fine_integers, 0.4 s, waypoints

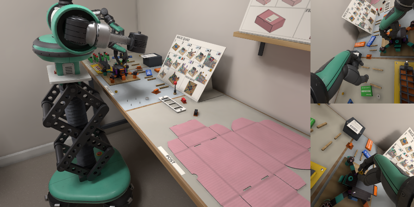R 322 151 92, 0 1 -100, 100 -4 0, 7, tips 15 36 124, 24 57 125, 6 59 124, -10 42 56, -22 42 50. L 382 355 184, 0 0 -100, -63 77 0, 21, tips 15 -22 125, 15 -72 125, 6 -43 74, -10 -40 66, -22 -39 60. Base. Camera -97 -1147 494, 41 78 -47, 89 -46 -1
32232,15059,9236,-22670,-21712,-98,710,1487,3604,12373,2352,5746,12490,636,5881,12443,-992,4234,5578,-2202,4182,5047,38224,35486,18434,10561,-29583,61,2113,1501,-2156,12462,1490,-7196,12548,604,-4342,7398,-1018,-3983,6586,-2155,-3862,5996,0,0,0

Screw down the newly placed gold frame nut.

32171,14949,9245,-23054,-21371,8,0,1674,4091,12298,2257,5421,12408,636,5581,12343,-1003,4251,5567,-2201,4182,5146,38206,35414,18464,10567,-29586,59,2145,1493,-2127,12464,1480,-7171,12543,589,-4370,7352,-1021,-3983,6578,-2141,-3862,6001,-1,12,2
